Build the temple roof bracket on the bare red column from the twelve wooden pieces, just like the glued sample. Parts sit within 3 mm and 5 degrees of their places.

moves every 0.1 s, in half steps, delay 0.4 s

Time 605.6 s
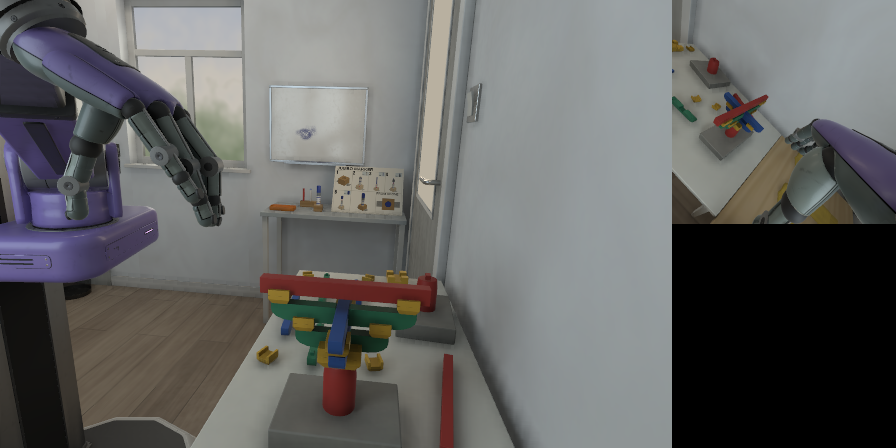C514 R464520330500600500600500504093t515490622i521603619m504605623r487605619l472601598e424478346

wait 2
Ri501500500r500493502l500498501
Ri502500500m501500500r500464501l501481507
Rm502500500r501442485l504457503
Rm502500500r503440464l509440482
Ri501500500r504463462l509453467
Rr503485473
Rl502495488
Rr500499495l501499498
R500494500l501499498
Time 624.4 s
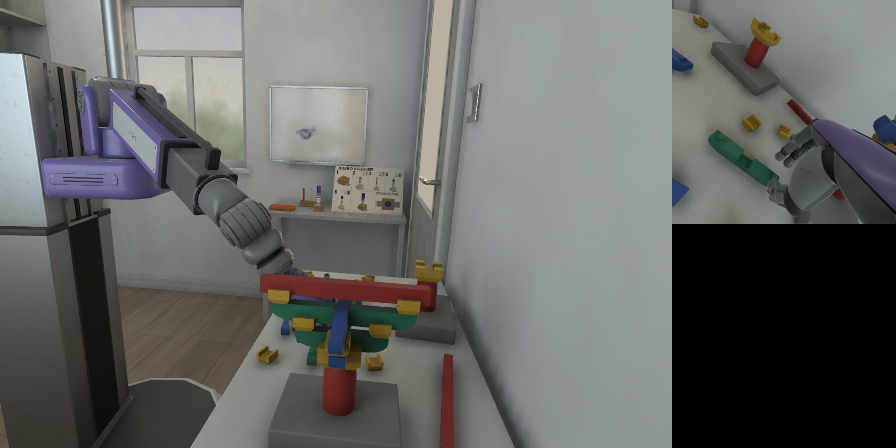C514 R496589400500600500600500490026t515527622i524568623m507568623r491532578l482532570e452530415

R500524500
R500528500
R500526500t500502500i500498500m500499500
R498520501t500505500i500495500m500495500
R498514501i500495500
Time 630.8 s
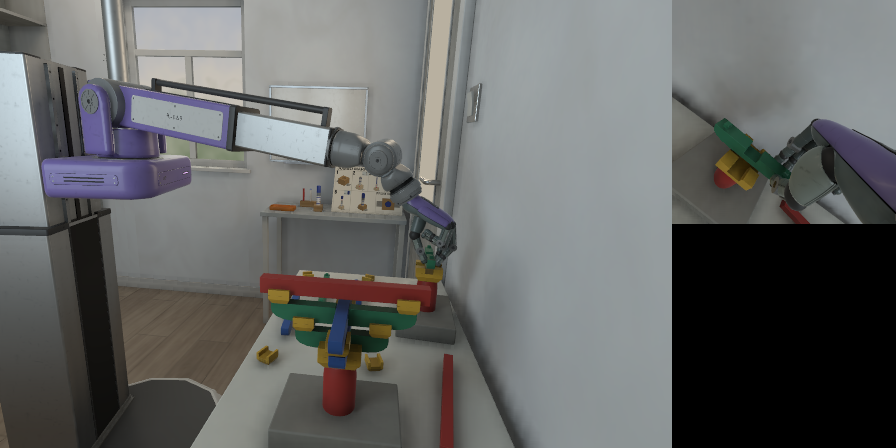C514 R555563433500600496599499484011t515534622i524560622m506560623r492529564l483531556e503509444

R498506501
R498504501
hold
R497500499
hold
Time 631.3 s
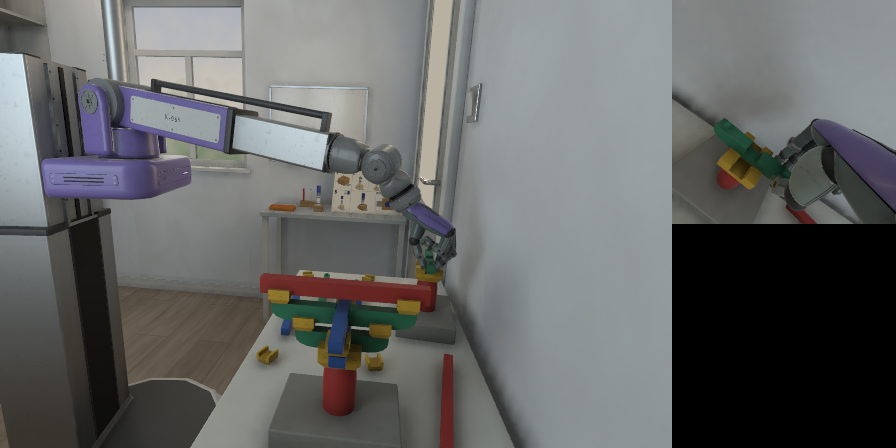C514 R555565433501600502599499484011t515534622i524560622m506560623r492529564l483531556e503511441

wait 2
R498500501t501508497i499496499m500496498r500500499
R498502501t501500500i500499500m500501500r500500501
Rt500499500i500501500r499500500
Rr500500499
Rt500499500i500501500m500501500r500500499
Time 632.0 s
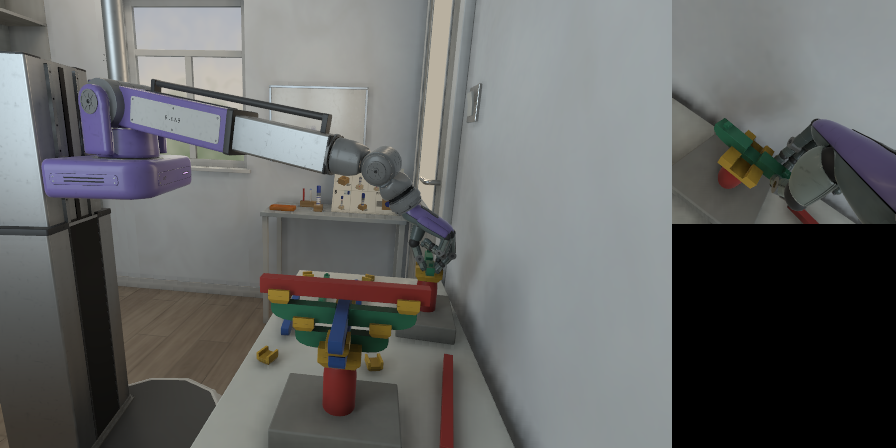C514 R555566432502600502599499484011t515534622i524560622m506560623r492529564l483531556e503512441

Rt500499500i500502500m500502500r501500500l500500501
Rt500495500i500505500m500506500r500500501
Ri500506500m500506500r499501506l500500506
Ri500504500l500500509
R498494501i500501500l499501510
R498480501r500501503l499501505
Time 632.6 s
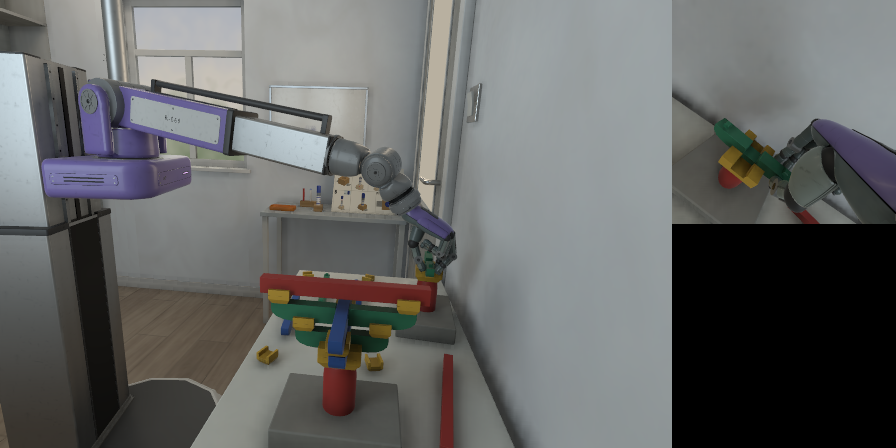C514 R555566433501600502599499484018t516530622i524564623m507564623r492529565l483531557e503512441

R494464502t500499500i500501500m500501500r500501503l500501504
R476452517497498499500t500498500i500502500m500502500r500501503
R454450533497494499500r500501503l500501502
R433486550497492499500r500501503l500501502
R421532559498490501500
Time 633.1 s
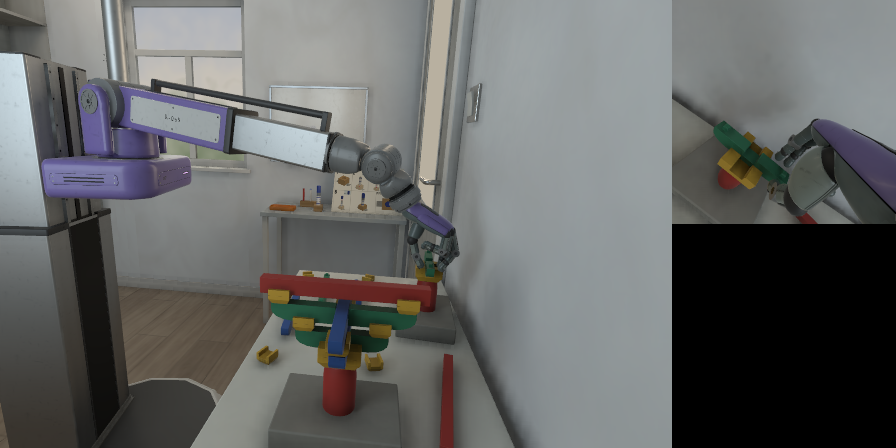C514 R555563433501600502599499484026t515527622i524568623m507568623r492530574l482532566e503509441

R421564561499490503500l501500503
R430574556501492502500
R435582556501492502500l500500501
R440584554501494502500
R448576545501496502500
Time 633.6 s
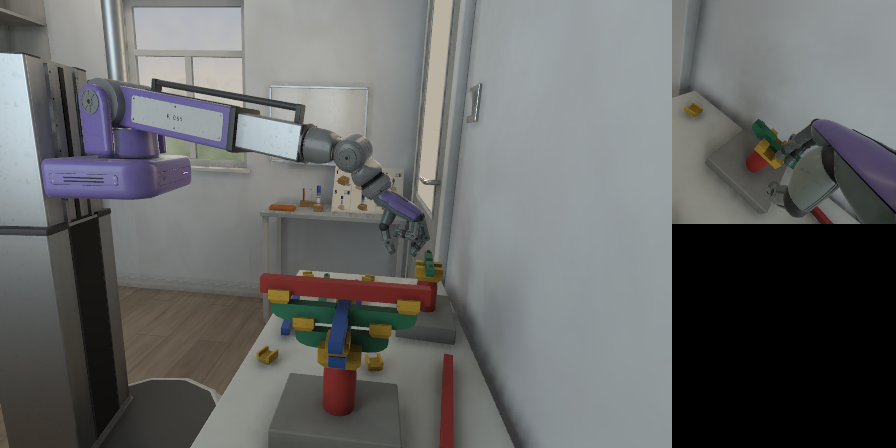C514 R538564446502600500600498491029t515525622i524570623m507570623r491532578l482533569e486510453

R456566538501496502500
R467548528
R481528517501498502500
R490512508
R496504501
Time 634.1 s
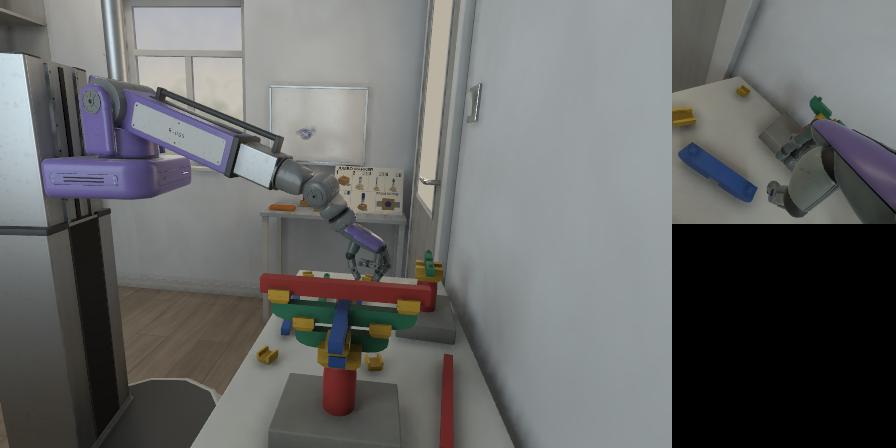C514 R523585459501600500600499496029t515525622i524570623m507570623r492532578l482533570e472527463

hold
hold
hold
hold
R500510500
R499522498
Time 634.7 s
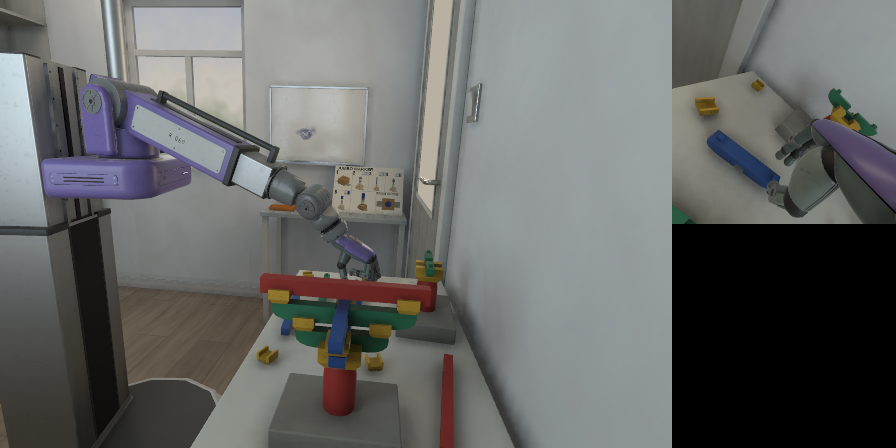C514 R520589461500600500600500497029t515525622i524570623m507570623r492532578l482533570e470530465

R499528498
R499526498t500501500i500495500m500498500
R498522501t500505500i500492499m500495500
R498514501t500508500i500492499m500492500
R500508500t500510500i500494499m500495500
R499504498t500499500i500501500m500495500
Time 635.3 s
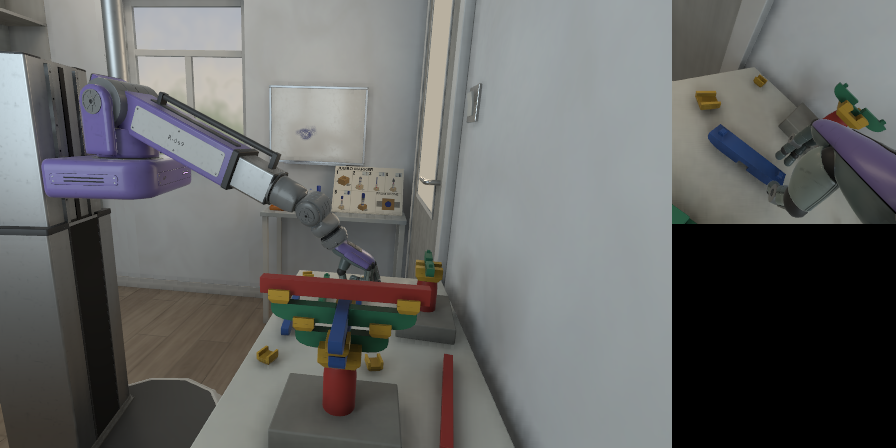C514 R520595461500600500600500497028t515525622i524569623m507570623r492532578l482533570e470535464

Rt500502499i499500500m500498499
Rt501509496i499496499m499495498r500499497l501499498
Rt502518494i499492499m499493497r500499496l501499496
Rt502518493i499492498m499492496r500499496l502499496
Ri498491498m500491496r500499496l502500496
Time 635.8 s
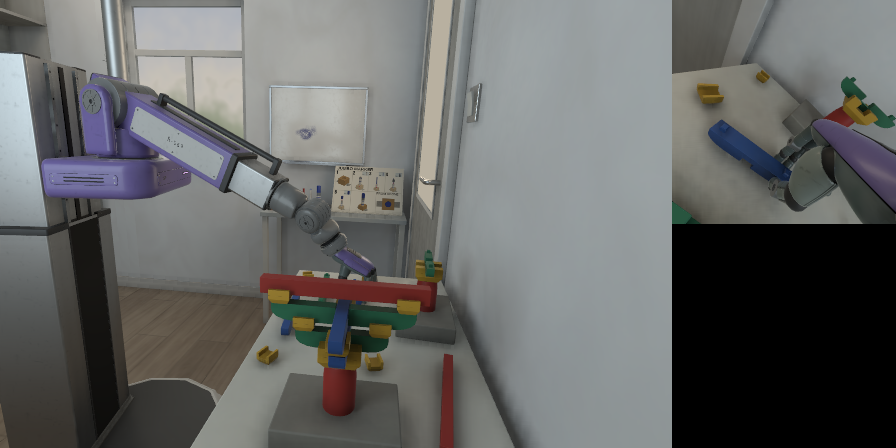C514 R520597461500600500600500497018t515530622i524563623m507562623r492532578l482533570e471537464

Rt501517494r500499496l502500496
Rr500499496l501499496
Rr500499496l500499496
Rr500499496l500499496
Rr500499496
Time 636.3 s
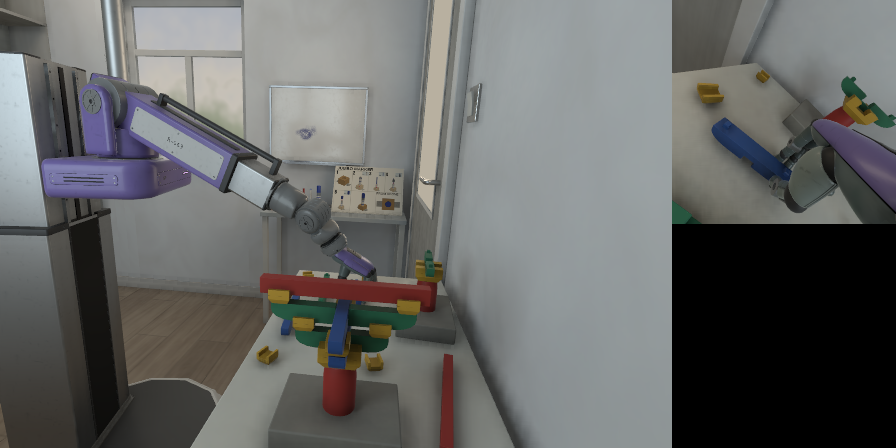C514 R520598461500600500600500497015t515532621i523562623m507562622r492530573l484532564e471537464

R500496500r500499496l500500498
R500490500r500500496l500501498
R498476501
R498456501r500500497
R500446500
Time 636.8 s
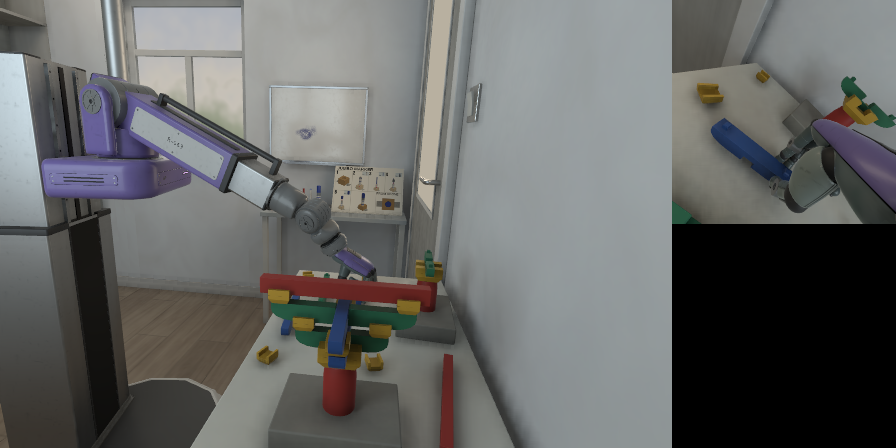C514 R520597461500600500600500497015t515532621i523562623m507562622r492529568l483530558e471537464

R499450498
R499464498
hold
hold
hold
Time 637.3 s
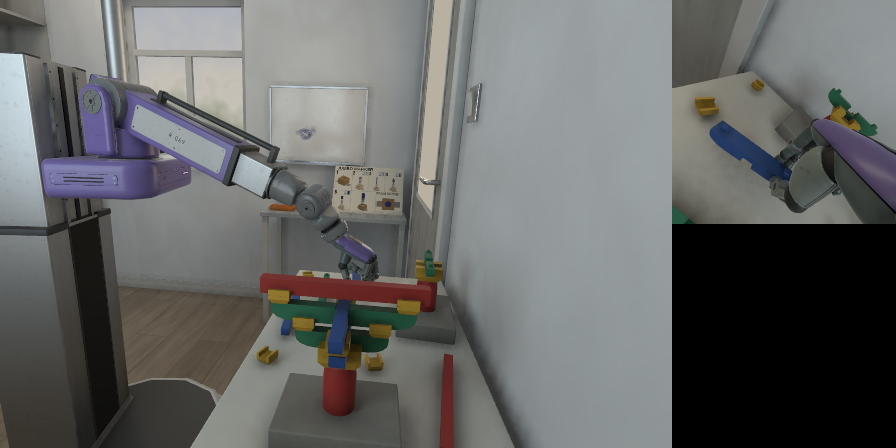C514 R520587461500600500600500497015t515532621i523562623m507562622r492528565l483531556e470528465

hold
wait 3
R505488496500508500500
R513474494500518500500
R520458491502534499500
R526444489501546497500
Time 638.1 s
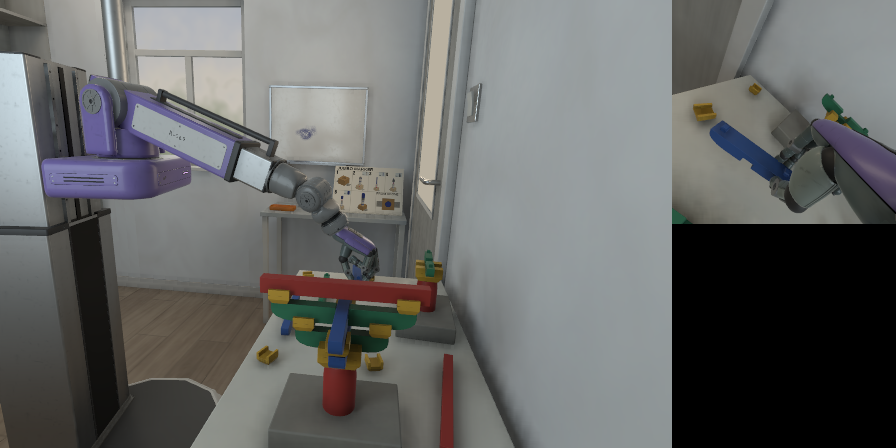C514 R520585461500600500600500497015t515532621i523562623m507562622r492528565l483531556e470526465

R530436488501552497500
R533434486501554497500
R533434486501556497500
R533436485501558496500
R531440485501556496500
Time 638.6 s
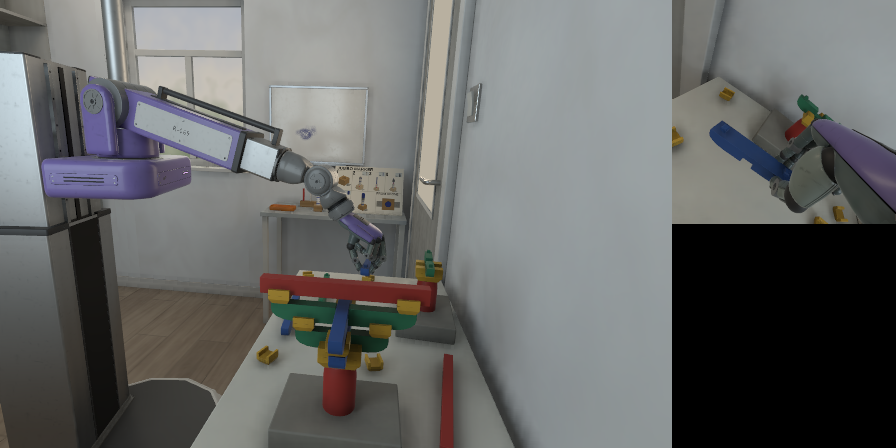C514 R526574459501600501594500465015t515532621i523562623m507562622r492528565l483531556e475517469

R529442486501556496500
R528448484501556496500
R528458484501556497500
R530472481500556500500
R528484478500556500500
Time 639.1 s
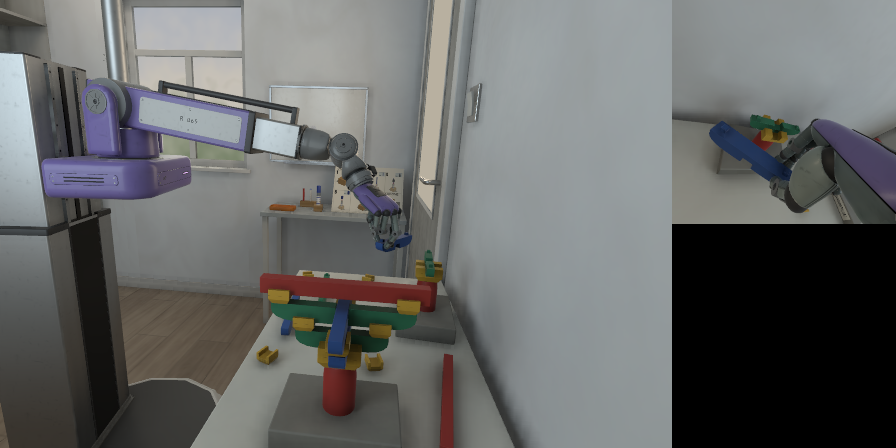C514 R535557455505600502563498423015t515532621i523562623m507562622r492528565l483531556e487504476

R525502479498556501500
R523516480499556503500
R519526481499550503500
R516532484499544504500
R509528490499532504500
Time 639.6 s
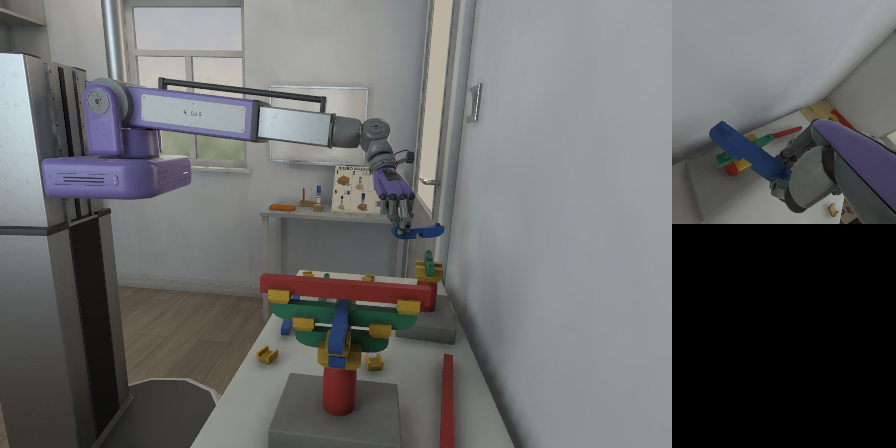C514 R543551449507600499516498401015t515532621i523562623m507562622r492528565l483531556e506500479

R506518494499522503500
hold
hold
R497498499
hold
